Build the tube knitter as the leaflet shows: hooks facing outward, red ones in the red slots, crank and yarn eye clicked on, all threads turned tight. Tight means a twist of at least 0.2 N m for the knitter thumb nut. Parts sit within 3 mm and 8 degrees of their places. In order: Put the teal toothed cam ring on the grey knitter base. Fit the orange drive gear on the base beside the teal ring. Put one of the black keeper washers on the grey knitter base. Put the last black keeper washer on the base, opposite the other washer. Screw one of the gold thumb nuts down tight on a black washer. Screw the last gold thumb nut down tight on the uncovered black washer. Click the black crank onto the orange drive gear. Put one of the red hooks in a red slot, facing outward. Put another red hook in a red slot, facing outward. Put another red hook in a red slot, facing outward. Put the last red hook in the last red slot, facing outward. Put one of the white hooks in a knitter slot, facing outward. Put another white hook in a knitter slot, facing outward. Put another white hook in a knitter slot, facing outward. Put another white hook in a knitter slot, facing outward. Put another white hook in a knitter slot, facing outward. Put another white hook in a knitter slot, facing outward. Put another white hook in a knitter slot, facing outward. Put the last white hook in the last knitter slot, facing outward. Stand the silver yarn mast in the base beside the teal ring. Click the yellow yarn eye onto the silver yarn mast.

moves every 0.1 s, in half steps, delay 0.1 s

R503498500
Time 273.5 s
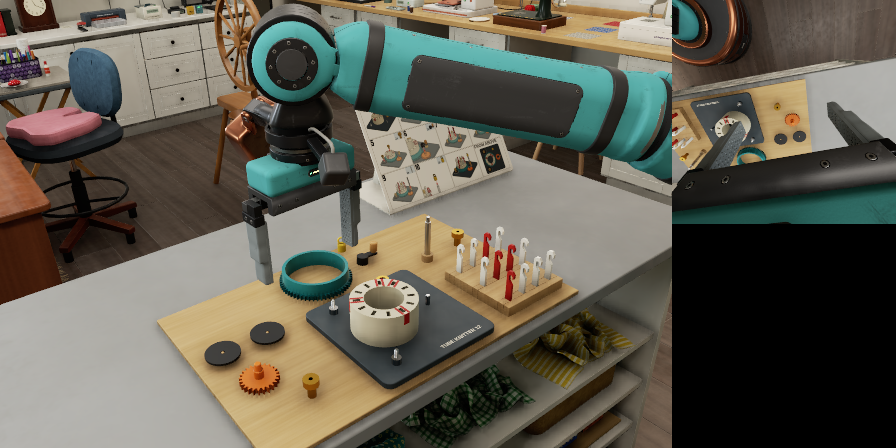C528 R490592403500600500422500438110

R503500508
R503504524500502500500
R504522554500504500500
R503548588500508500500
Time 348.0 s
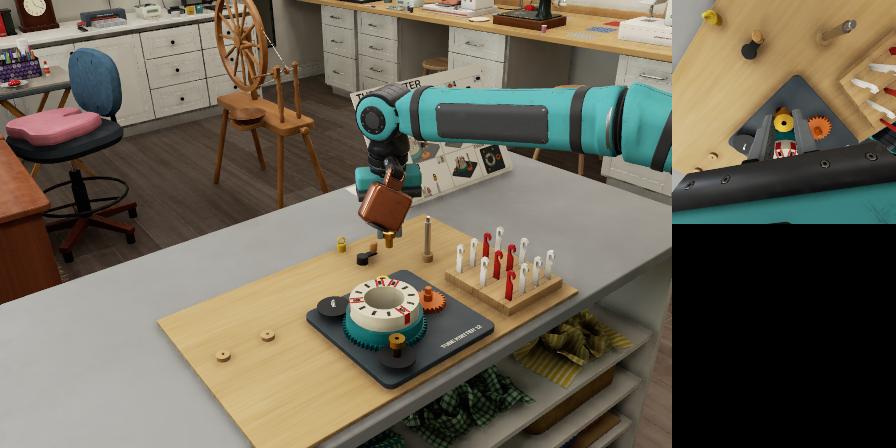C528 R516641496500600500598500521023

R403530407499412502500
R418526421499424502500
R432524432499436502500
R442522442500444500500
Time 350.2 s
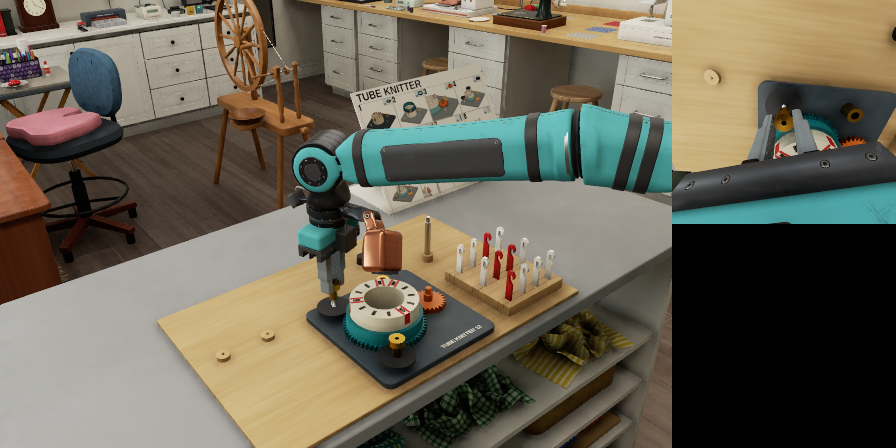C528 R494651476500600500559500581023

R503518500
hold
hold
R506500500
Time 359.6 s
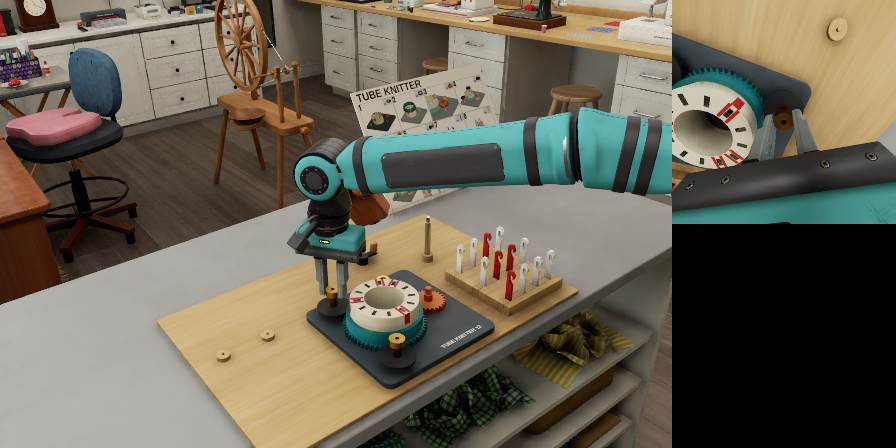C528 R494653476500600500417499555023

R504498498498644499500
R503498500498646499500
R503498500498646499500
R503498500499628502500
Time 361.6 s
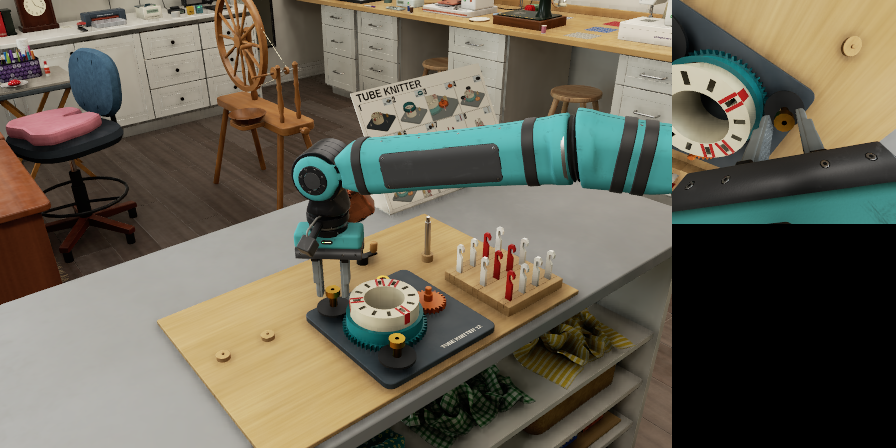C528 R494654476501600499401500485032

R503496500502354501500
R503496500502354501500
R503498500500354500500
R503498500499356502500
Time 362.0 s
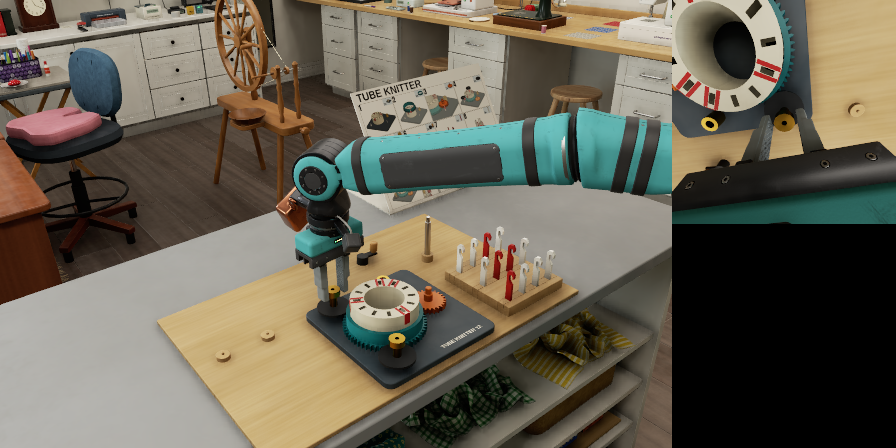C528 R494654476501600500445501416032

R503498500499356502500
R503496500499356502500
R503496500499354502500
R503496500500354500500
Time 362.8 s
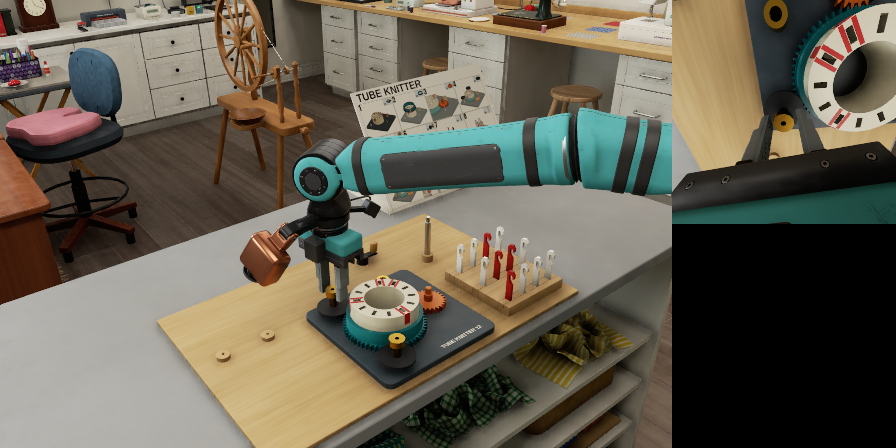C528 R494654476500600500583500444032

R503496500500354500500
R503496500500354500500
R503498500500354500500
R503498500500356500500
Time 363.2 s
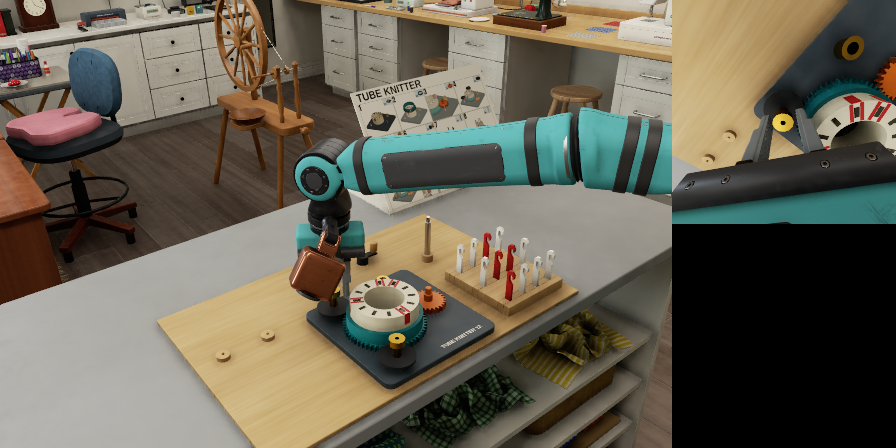C528 R494654476500600500597500523032

R503498500500388500500
R501496498501434498494
R501496498501504498500
R503498500500568500494
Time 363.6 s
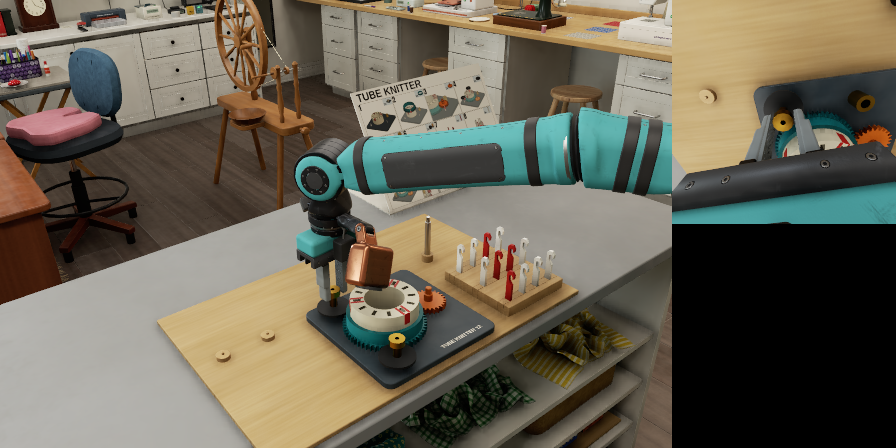C528 R494654476500600500576500565026

R503498500500614500500
R504498501500636500494
R504498501500644500500
R504498501500646500494
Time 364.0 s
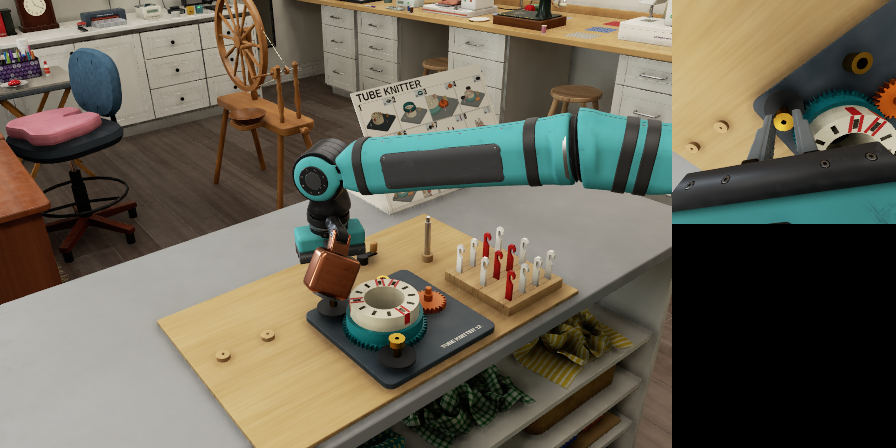C528 R494654476500600500600500502023

R504498501500646500500
R504498501500646500500
R504498501500646500500
R504498501500646500500
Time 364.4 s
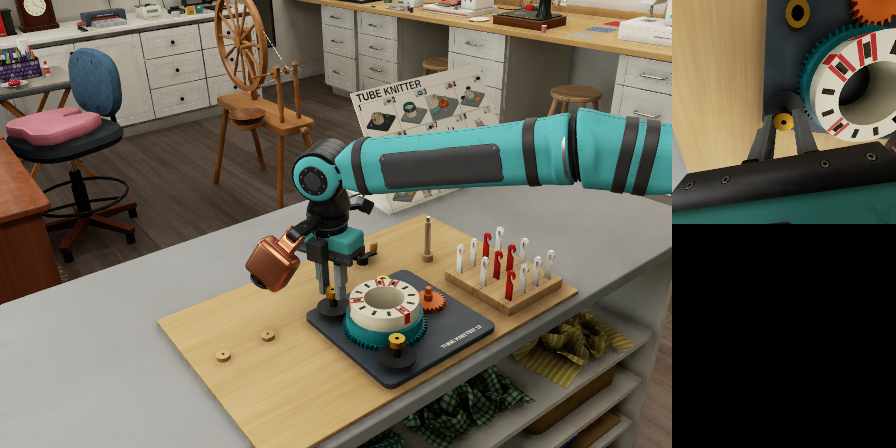C528 R494654476500600500560500420023

R504498501500646500500
R506498500500646500500
R506498500500646500500
R506498500500646500500
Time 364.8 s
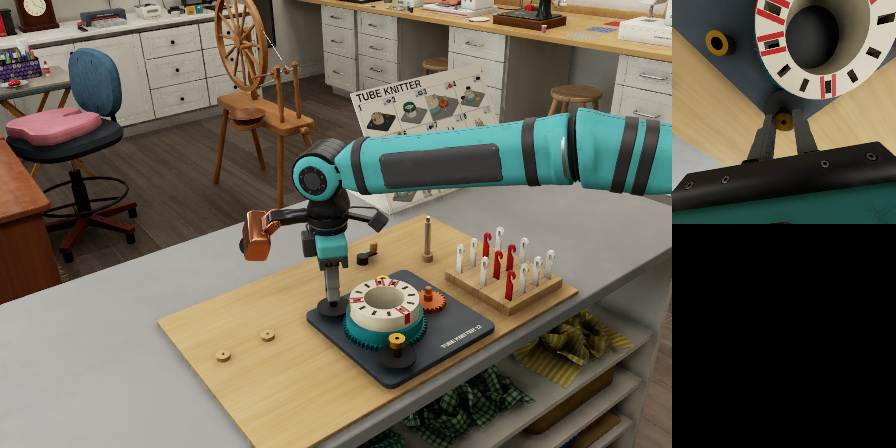C528 R494654476500600500482500402023

R506498500500646500500
R506498500500646500500
R506498500500646500500
R506498500500646500500
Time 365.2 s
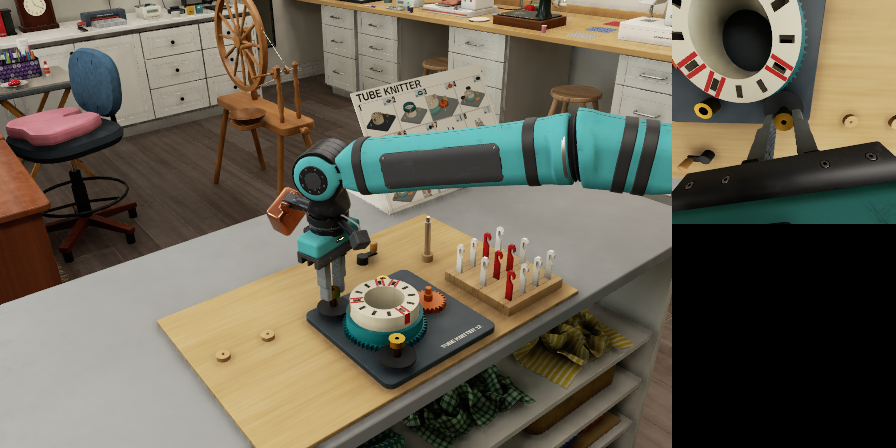C528 R494654476500600500415500447023

R506498500500644500500
R504498498500644500500
R504498498500646500500
R504498498500646500500
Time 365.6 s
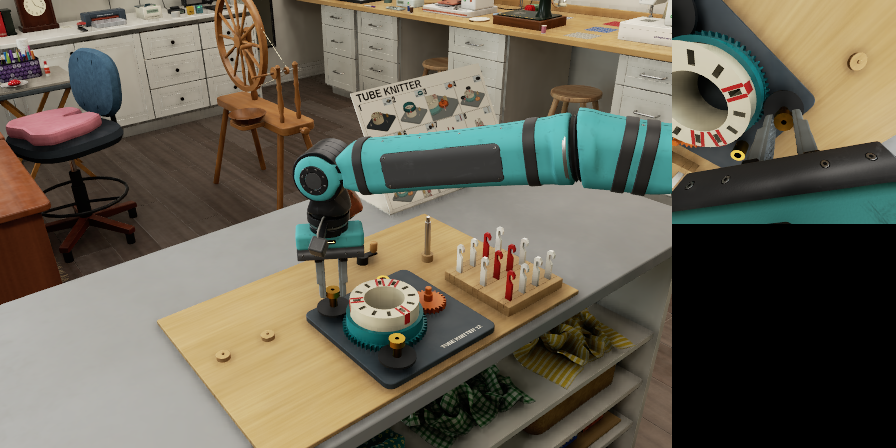C528 R494654476500600500404500527023

R504498498500646500500
R504498498500646500500
R504498498500646500500
R503498500500646500500
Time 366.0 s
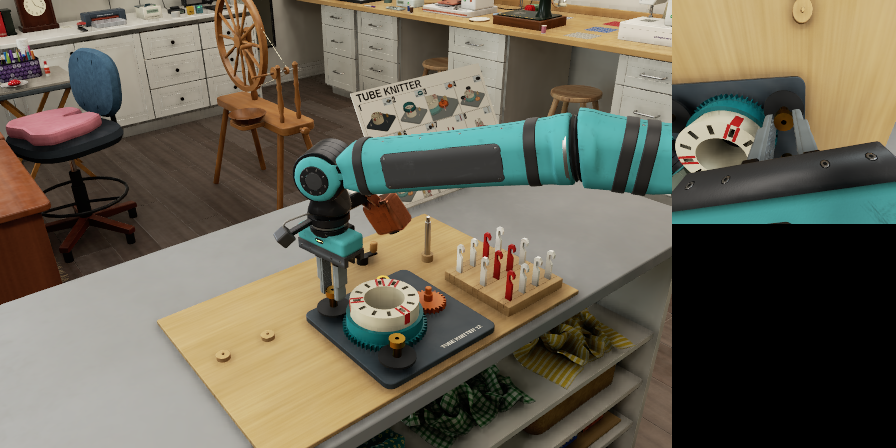C528 R494654476500600500455500589023

R503498500500646500500
R503498500500628500500
R503498500500586500500
hold
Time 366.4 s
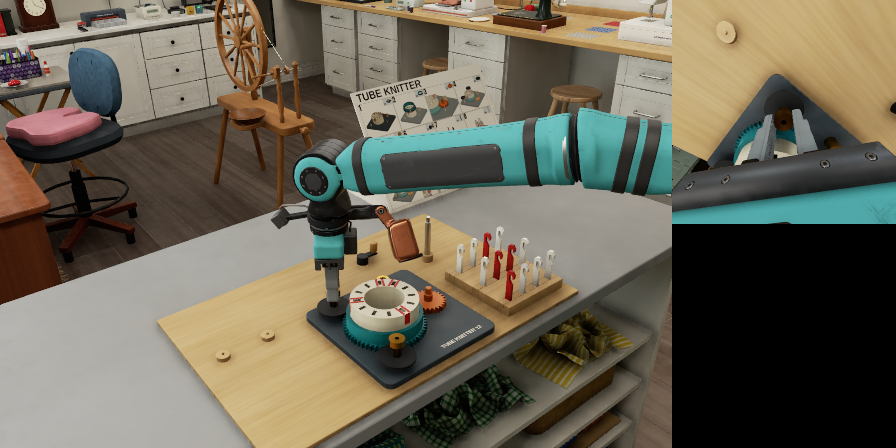C528 R494654476500600500519500598023

hold
hold
hold
R503498500500456500510
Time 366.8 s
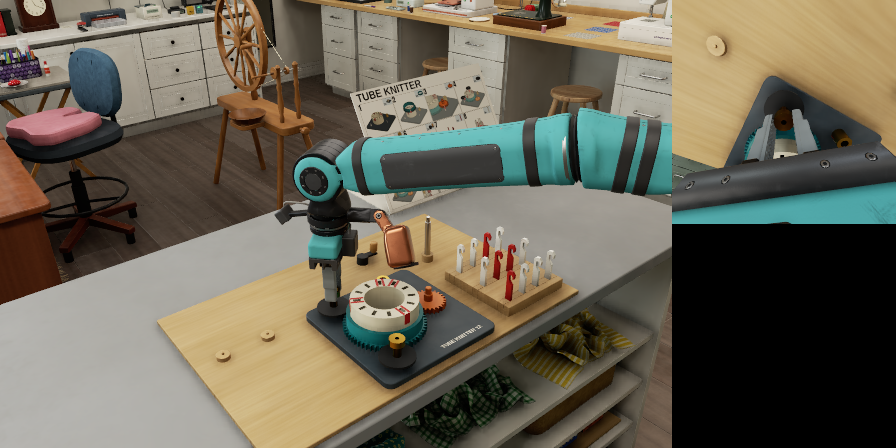C528 R494654476500600500522500598025

R503498500500410500509
R503498500500374500500
R503496500500362500500
R503496500500360500500
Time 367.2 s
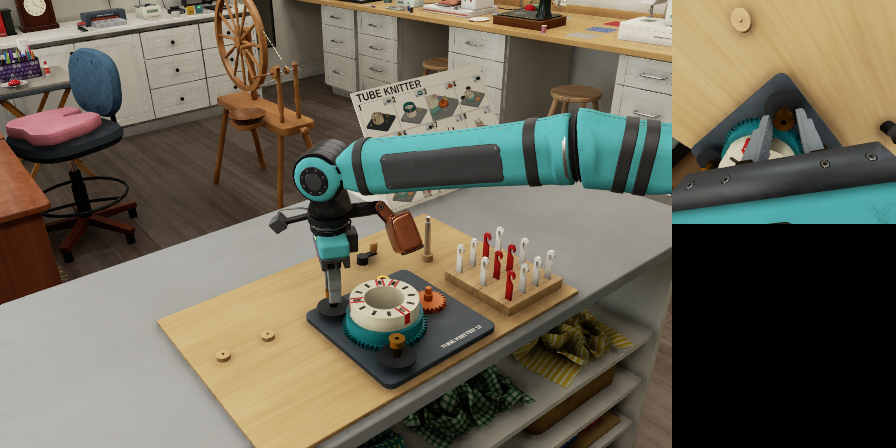C528 R494654476500600500456500590032

R503496500500358500500
R503498500500358500500
R501498498500358500500
R501498498500360500500
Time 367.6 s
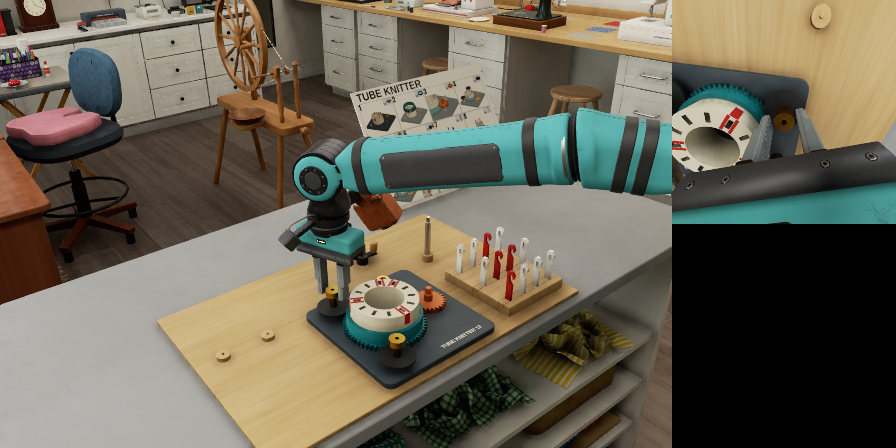C528 R494654476501600500404501530032

R503496500500360503500
R503496500500360503500
R503496500500358503500
R503498500500358500500
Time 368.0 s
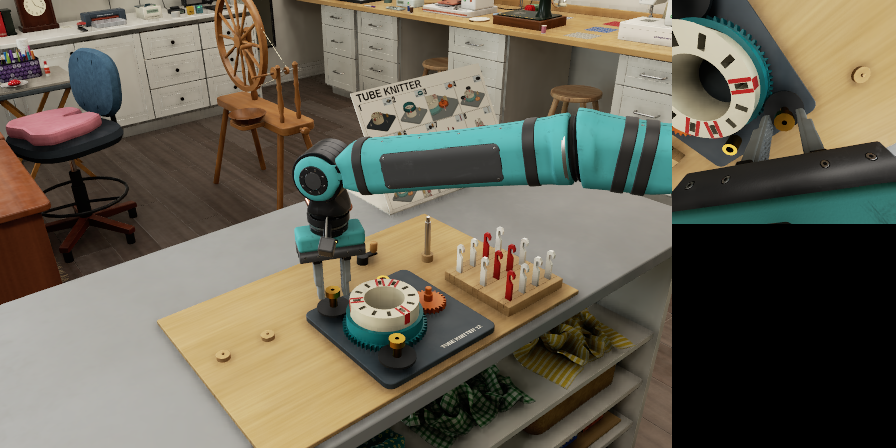C528 R494654476500600500408500461032

R503498500500358500500
R503498500500360500500
R503496500499360502500
R503496500499360502500
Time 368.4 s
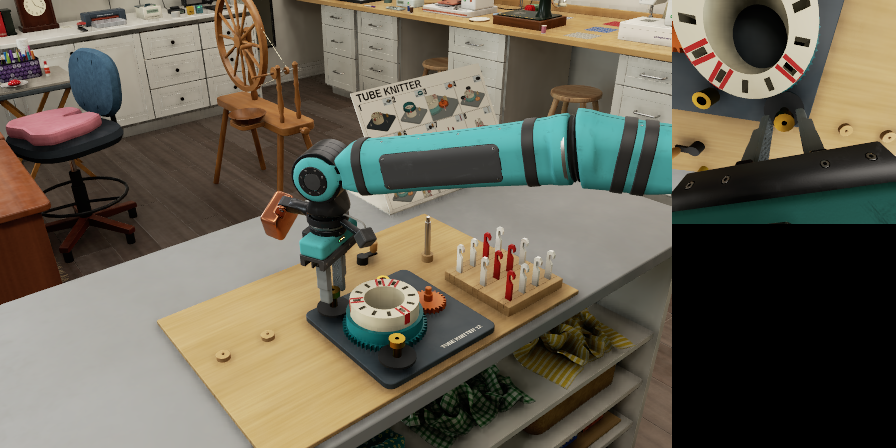C528 R494654476500600500474500403032

R503498500499360502500
R503498500499358502500
R503498500500358500500
R503496500500358500500
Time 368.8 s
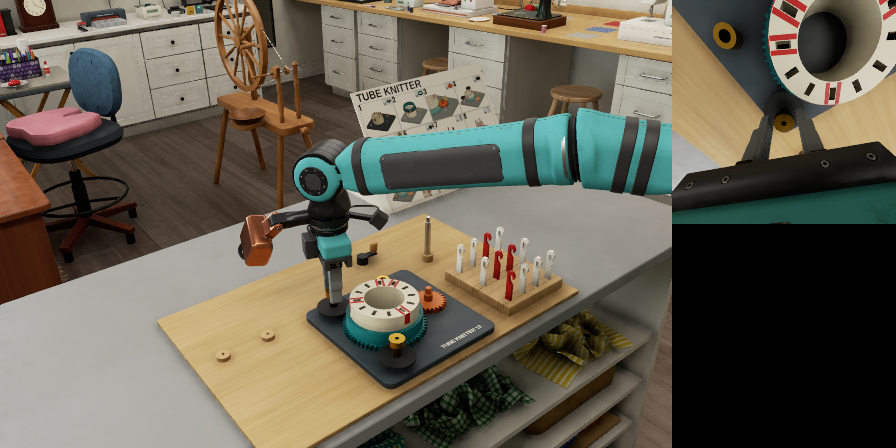C528 R494654476500600500552500415032

R503496500500360500500
R503496500499360502500
R503498500499362502500
R503498500500394500500
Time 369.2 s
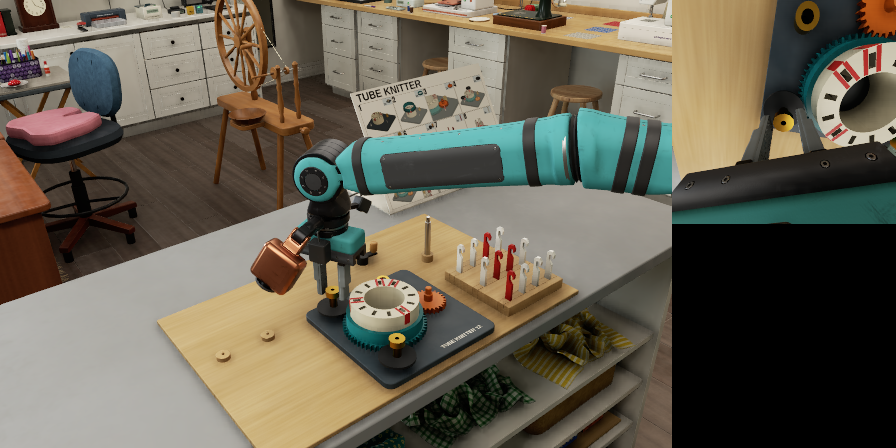C528 R494654476500600500598500478032

R503498500500440500494
R503496500500496500500
R503496500500538500500
R503496500500564500500
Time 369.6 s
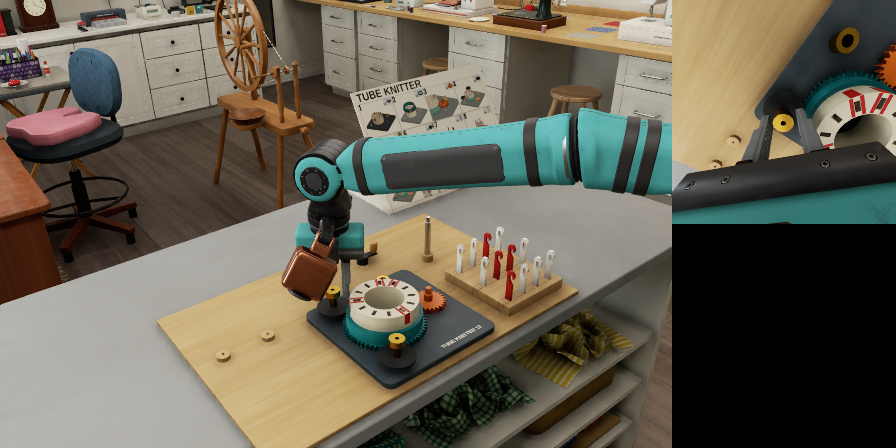C528 R494654476500600500599500486032

R501498498500576500500
R503498500500594500494
R503498500500614500500
R503498500500630500494
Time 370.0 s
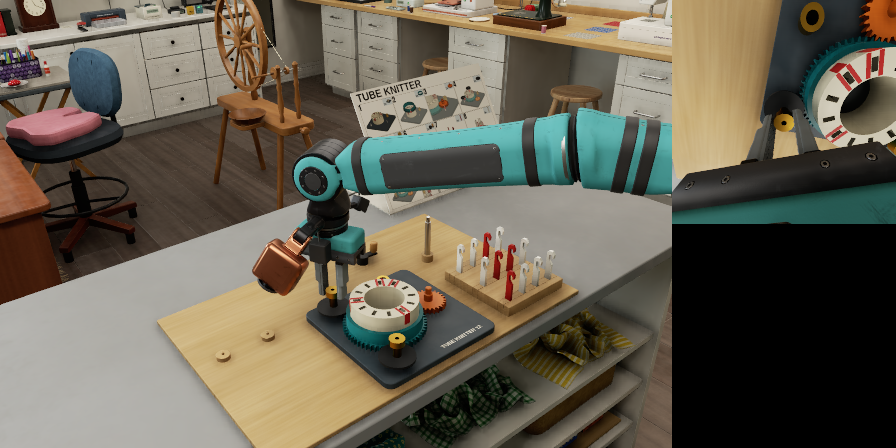C528 R494654476500600500574500433024

R503498500500638500500
R503498500500640500494
R503498500500642500500
R503498500500642500500
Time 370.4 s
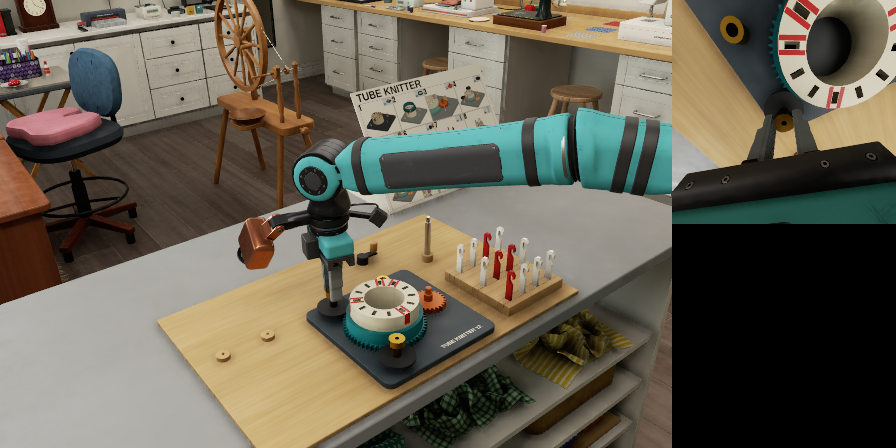C528 R494654476500600500503500400023

R503498500500642500500
R503498500500640500500
R503498500500640500500
R503498500500640500500
